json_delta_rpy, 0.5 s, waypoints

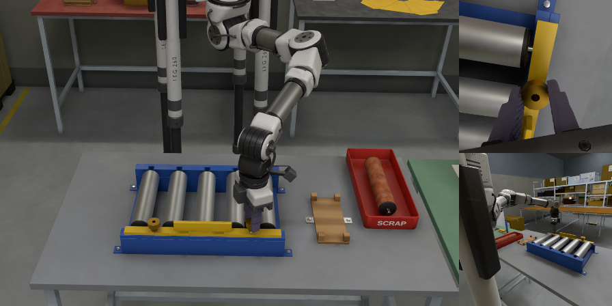R 849 -97 102, 0 0 -100, 99 13 0, 27. Base. Camera 1815 -417 989, -80 22 -56, 25 97 1

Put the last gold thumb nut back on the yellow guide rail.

{"arm": {"position": {"x": 0.9, "y": 1.1, "z": -1.7}, "rotation": {"roll": 0.1, "pitch": 0.0, "yaw": -69.5}, "grip": 0.00}}
